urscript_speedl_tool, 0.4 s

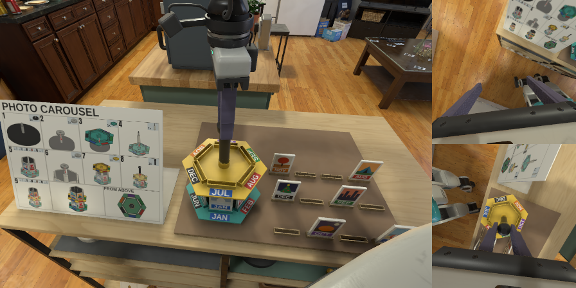R 19 279 341, 0 100 0, -9 0 100, 35. L -472 175 58, 0 100 0, 90 0 44, 128. Base. Head -26 44. Camera 1350, 0 69 72, 100 0 0

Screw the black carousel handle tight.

speedl(in_tool([0.000, 0.001, 0.000, 0.00, 0.02, 0.01]), a=5) # right
rq_move(155) # right
speedl(in_tool([0.000, 0.000, 0.000, 0.00, 0.00, 0.00]), a=5) # left
rq_move(0) # left
set_base([0.000, 0.000, 0.000])
set_head([0.00, 0.00])
